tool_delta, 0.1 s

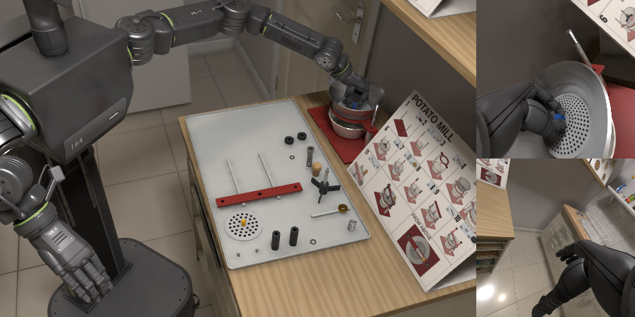R -253 694 430, 0 100 0, 84 0 -54, 81, tips 13 -10 103, 18 89 104, 3 90 105, -11 90 102, -24 88 86. L 360 902 1147, 3 100 0, -100 3 2, 4, tips 12 -29 104, 20 -45 105, 5 -46 105, -9 -36 47, -18 -35 42. Base. Camera 1012, 0 70 71, 100 0 0

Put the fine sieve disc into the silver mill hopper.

R500500500500500500500 L499501502500500500496t502488496i498505498m499505498r500500500l500500500 B500500500
